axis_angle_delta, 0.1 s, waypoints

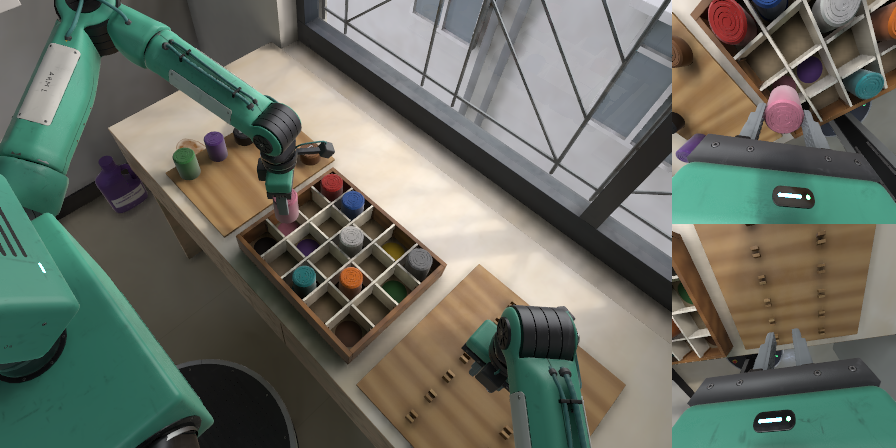R 503 -382 188, 0 0 -100, 1 -100 0, 25. L 509 138 142, 0 0 -100, -71 -71 0, 52. Base. Camera 191 -337 935, 38 38 -85, 73 -68 2

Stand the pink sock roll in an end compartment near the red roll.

right position: 0.0 0.0 0.0; rotation: 0.12 -0.60 -0.79 0.6
left position: 0.0 0.0 -0.4; rotation: -0.88 0.28 -0.39 0.6; gripper: 4.2
